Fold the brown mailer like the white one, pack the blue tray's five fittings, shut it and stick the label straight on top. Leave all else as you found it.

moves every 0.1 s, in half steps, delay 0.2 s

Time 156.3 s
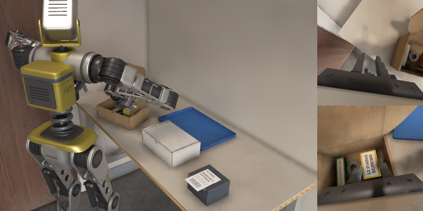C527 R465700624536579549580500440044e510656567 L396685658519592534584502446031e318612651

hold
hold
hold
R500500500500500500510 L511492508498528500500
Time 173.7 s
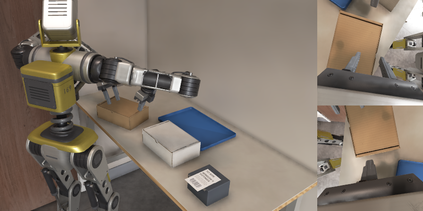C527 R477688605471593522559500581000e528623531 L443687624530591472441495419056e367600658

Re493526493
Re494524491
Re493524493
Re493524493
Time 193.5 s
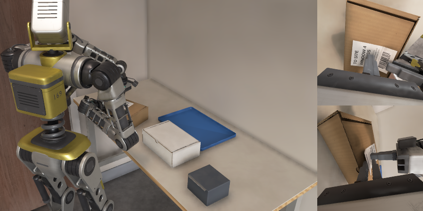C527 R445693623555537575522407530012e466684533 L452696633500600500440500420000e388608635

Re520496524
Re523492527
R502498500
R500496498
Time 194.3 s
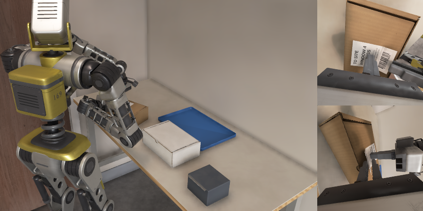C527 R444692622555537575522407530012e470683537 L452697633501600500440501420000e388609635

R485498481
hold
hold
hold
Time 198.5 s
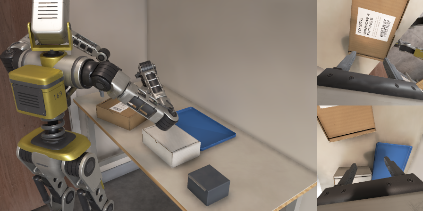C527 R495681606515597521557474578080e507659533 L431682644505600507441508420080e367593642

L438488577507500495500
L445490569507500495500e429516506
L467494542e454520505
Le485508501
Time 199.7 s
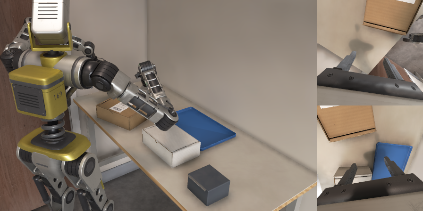C527 R495681606515597521557474578080e507659533 L414679665510599514441517421080e345594645

hold
hold
hold
hold
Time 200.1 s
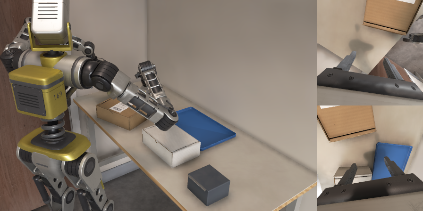C527 R494681606515597521557474578080e507659533 L414679665510599514441517421080e345594645

done
